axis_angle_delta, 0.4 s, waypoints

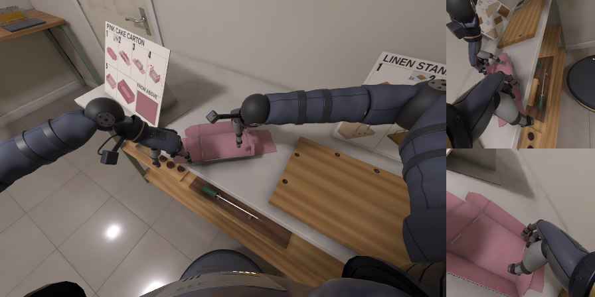R 535 -82 54, 0 0 -100, 100 7 0, 52, tips 15 1 124, 15 92 126, 6 43 74, -10 40 66, -22 39 59. L 425 127 62, 0 0 -100, -7 100 0, 55, tips 15 1 125, 15 -95 125, 6 -44 74, -9 -41 66, -21 -39 60. Base. Head -4 53. Camera 125 -5 514, 60 -4 -80, -7 -100 0

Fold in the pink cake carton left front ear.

right position: -0.2 -0.1 0.0; rotation: -0.14 0.48 0.86 0.1; gripper: 5.2; thumb: 0.0 0.0 0.0; index: 0.0 0.0 0.0; middle: 0.0 0.0 0.0; ring: 0.0 0.0 0.0; little: 0.0 0.0 0.0
left position: 0.0 0.0 0.0; rotation: 0.54 0.54 0.65 0.1; gripper: 5.5; thumb: 0.0 0.0 0.0; index: 0.0 0.0 0.0; middle: 0.0 0.0 0.0; ring: 0.0 0.0 -0.1; little: 0.1 0.0 -0.1
base: 0.0 0.0 0.0
